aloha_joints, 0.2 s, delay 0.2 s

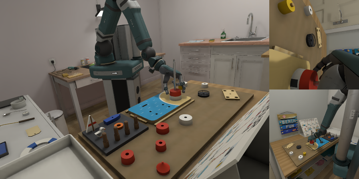R joints -71 29 131 -29 -50, 241 476 935, 55 18 -82, -32 95 0, 41, tips 15 8 124, 15 85 126, 7 43 73. Torso joints 670. Base. Camera 1003 603 1239, -86 -39 -34, -37 92 -12
[-1.239, 0.501, 2.288, -0.511, -0.864, 0.42, 0.015, 0.008, 0.124, 0.015, 0.085, 0.126, 0.007, 0.043, 0.073, 0.670, 0.000, 0.000, 0.000]

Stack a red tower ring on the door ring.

[-1.233, 0.352, 2.372, -0.434, -0.846, 0.39, 0.015, 0.012, 0.124, 0.015, 0.081, 0.126, 0.006, 0.044, 0.074, 0.670, 0.000, 0.000, 0.000]
